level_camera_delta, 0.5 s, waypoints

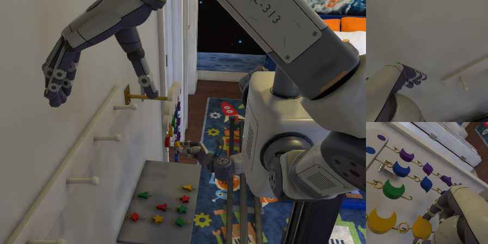R -15 809 1097, -97 -1 25, 24 21 95, 18, tips 15 22 124, 15 65 126, 7 45 63, -10 42 56, -22 42 50. L -101 200 395, 0 100 0, 100 0 -1, 96, tips 15 12 123, 21 -106 124, 4 -106 125, -13 -107 122, -28 -104 102. Base. Camera 1120, 0 53 85, 100 0 0

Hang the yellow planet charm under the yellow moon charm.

R486513502503500522485t502512498i502488497m500500500r500501500l500500500 L501500500 B500500500
